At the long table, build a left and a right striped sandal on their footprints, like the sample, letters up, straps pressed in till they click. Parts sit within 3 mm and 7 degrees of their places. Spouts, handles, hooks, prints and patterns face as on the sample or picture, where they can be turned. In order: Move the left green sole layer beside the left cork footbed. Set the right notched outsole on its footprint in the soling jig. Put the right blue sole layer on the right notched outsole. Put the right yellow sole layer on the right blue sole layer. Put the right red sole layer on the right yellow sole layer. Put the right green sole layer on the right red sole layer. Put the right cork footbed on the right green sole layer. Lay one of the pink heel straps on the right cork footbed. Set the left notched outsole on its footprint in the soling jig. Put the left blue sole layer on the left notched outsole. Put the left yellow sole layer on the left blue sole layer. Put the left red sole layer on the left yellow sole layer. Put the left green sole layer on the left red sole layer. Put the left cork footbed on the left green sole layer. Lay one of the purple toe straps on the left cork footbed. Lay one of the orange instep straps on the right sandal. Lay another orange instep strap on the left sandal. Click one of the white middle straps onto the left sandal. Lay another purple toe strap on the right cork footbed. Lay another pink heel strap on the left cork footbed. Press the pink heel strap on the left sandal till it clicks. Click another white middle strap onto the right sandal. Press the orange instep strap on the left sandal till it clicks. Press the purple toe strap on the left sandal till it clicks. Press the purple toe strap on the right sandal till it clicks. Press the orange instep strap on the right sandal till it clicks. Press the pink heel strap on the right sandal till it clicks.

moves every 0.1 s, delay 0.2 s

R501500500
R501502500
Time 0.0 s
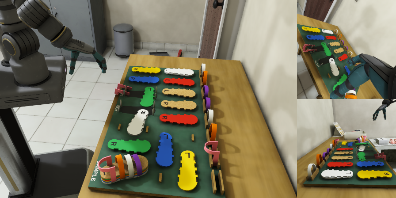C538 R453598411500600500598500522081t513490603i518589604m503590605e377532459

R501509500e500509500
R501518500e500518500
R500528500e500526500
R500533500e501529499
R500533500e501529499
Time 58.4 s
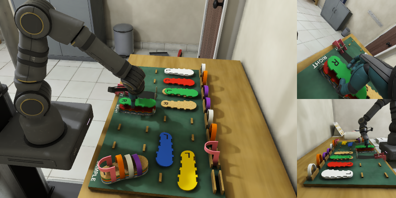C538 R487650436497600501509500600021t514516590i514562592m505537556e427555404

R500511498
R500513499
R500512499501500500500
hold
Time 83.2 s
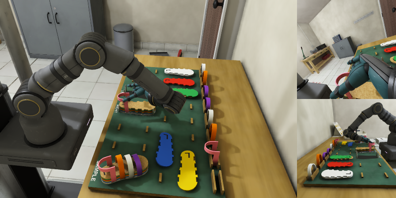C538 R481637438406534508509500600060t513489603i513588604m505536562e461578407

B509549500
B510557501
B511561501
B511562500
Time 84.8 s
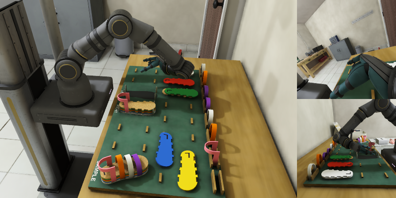C538 R495638491406533508509500600060t513489603i513588604m505536562e475578459

R509501504499500492500t500507501i500493500
R518502509499500484500t500510499i500488494
R527504513498500476500t500511493i500487489
R536506518498500467500t500512487i500489487
R543508522497500460500t500510488i500497494
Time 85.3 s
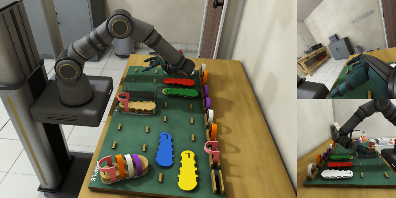C538 R498638492410542508509500600046t513498604i513577602m505536562e475578460

R547509524496500455500t499504493i499497496
R549509525496500453500t499502498i499501500
R550509526496500453500t500501501i500497498m500500499
R549511525496500453500t500501500i500499499m500501500
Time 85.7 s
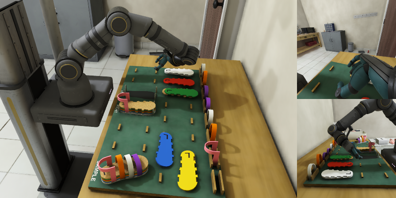C538 R510642498430571506508500600032t513509592i513570593m505536562e473576462

R545512524497500456500t500501500i500499500m500500499
R539512521497500461500t500503499i500498500m500500498
R530512515498500470500t500501499i500501500m500500501
R521510510498500479500i500501500m500500501
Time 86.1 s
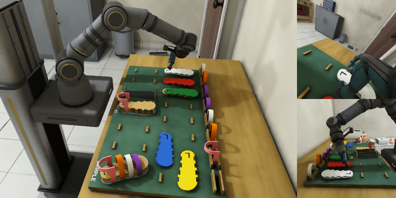C538 R526646506471596502508500600030t513510592i513568591m505537562e469573465

R512507505i500501500
hold
hold
hold
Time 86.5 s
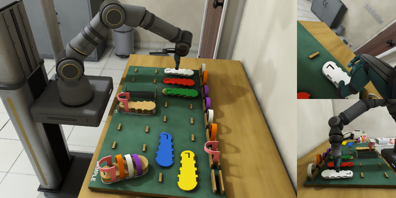C538 R535650510499600500508500600029t513511591i513568592m505537562e468571467

hold
R499504499e499500504
R499508499
R499515499
R500518500500500499500
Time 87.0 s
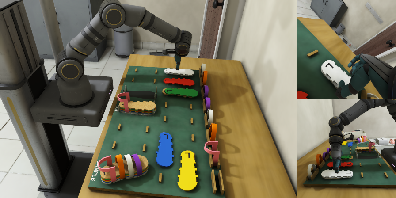C538 R536650510500600500508500600029t513511591i513568592m505537562e467571467

R500517499
R500513499
hold
hold
